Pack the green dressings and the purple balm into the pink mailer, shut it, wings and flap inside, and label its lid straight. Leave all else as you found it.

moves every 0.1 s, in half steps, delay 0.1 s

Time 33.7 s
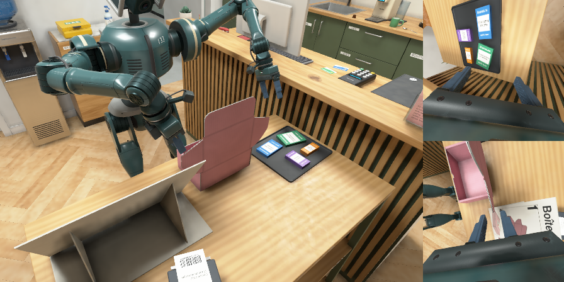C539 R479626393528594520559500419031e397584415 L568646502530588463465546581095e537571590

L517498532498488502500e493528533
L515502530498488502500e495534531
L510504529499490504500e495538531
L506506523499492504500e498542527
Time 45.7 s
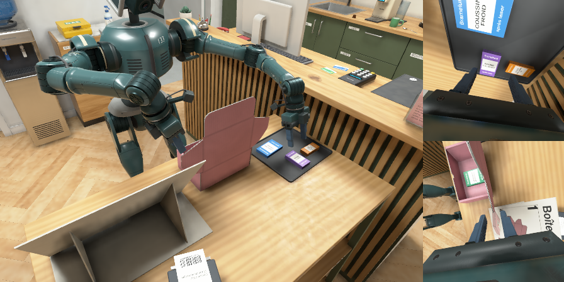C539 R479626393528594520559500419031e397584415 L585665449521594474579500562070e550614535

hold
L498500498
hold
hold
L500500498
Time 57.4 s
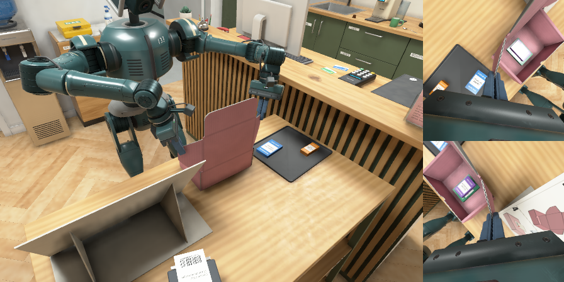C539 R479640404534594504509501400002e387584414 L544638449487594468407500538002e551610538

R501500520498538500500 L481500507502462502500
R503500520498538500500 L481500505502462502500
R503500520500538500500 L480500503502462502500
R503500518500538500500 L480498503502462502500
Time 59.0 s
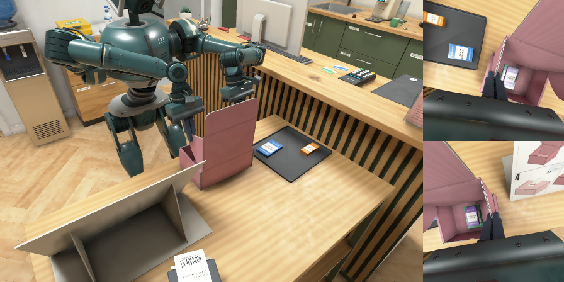C539 R486640419519594471417500444002e404568423 L528638447524593472422501437002e548609528

R483522519473502480500 L487520522477496483500
R482524517473502480500e502480514 L487522522475498484500
R484526517473502480500 L491526520475498482500
R484528517473504482500 L491526520477498481500
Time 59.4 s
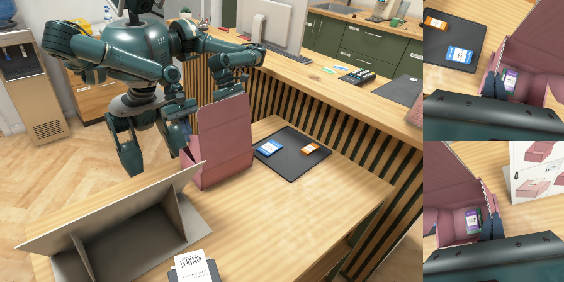C539 R484644423532583454417501445002e403564426 L525642450535582455423498436002e549612534

R484530515475504482500 L493528517477498481500
R486532512475502480500 L492530515477498481500
R486534512475502480500 L494532515477498479500
R487530510477502481500e545530503 L496530515479498481500
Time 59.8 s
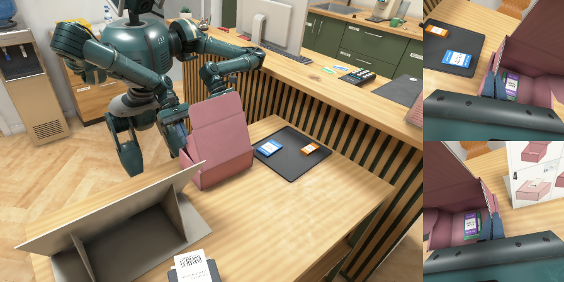C539 R481650426543566439417503444002e408565427 L522648453546566440423496437002e550618539

R493520507486502488500 L500520510486496490500
L501510506
R496504501
hold
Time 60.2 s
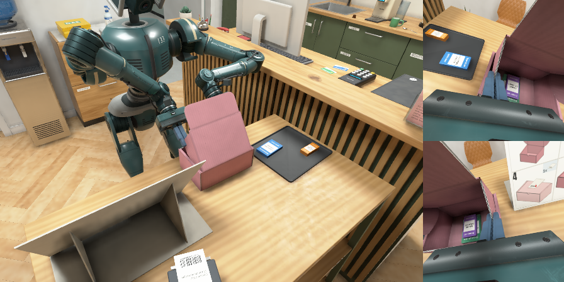C539 R481652427547557433417503444002e415569427 L521651455550557435423495437002e550622542

R500500500500500500500 L504504501
hold
hold
hold
R500500500500500500500
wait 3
R500500500500500498523
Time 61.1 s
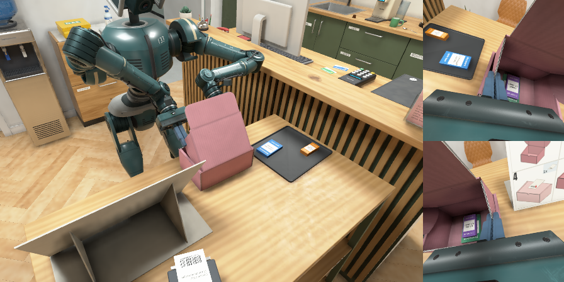C539 R481652427547557433417502444002e415568428 L521651455550557435423495437002e550622542

hold
hold
hold
R500500500500500500517
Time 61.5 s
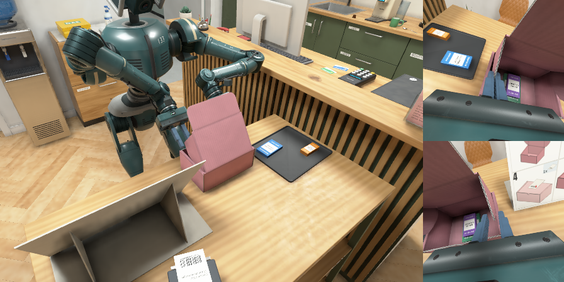C539 R481652427547557433417502444025e415569428 L522651455550558436424495436002e550622542

R488490516508502497500
R468472539514502496500
R464464544527502492500e442472491
R478474528543500487500e409484475
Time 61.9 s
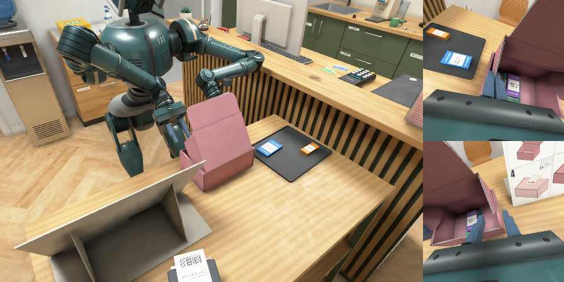C539 R476649432548560436417508445039e411567427 L522651455550558436423495436002e550622542

R489482510554498486500e385502465
R494484499558498485500e380514468
R495480497560498483500e383522475
R497482494558498483500e394526484 L500500500500500498500
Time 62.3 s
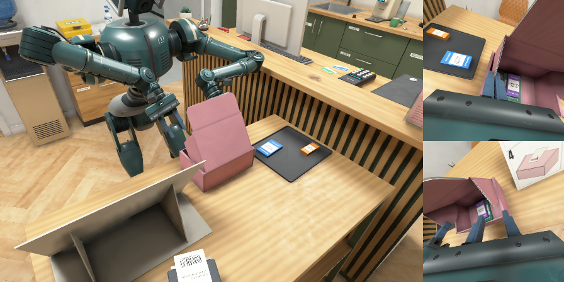C539 R474645434555575463419537453039e390566421 L522651455550558436423495436002e550622542

R498480490558498483500
R498480490558498483500
R498478490558498483500
R498478490558498483500
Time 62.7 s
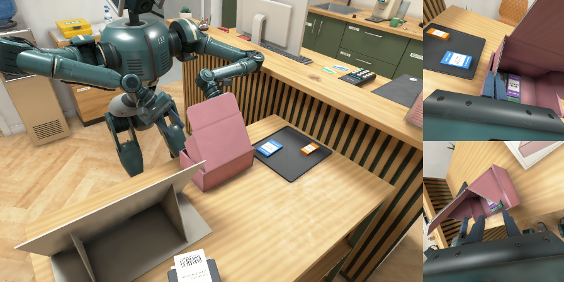C539 R473641433565576497426562474039e370572419 L522651455550558436423496436002e550622542

R498478490558498483500
R497476490558498483500
R496476488558498483500
R496474488558498485500
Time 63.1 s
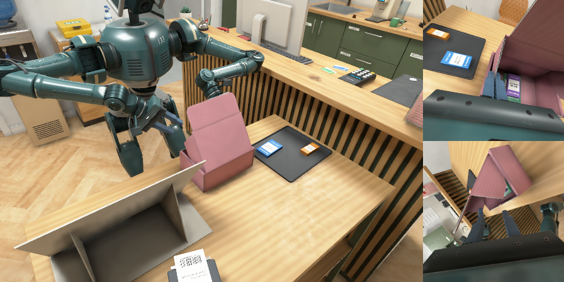C539 R473636430573562527434575503039e359587417 L522651455550558436423496436002e549622542

R497474490558498485500
R497472490558498483500
R496470488558498483500
R500468488560498483500
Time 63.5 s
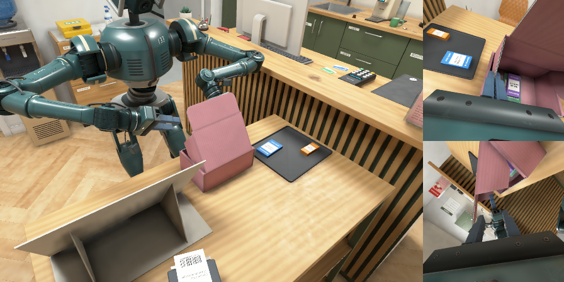C539 R472630428579537550443574535039e356601416 L522651455550558436423496436002e549622542

R504468489560498483500
R506468489558498483500
R504474489543498487500
R501488496521500493500
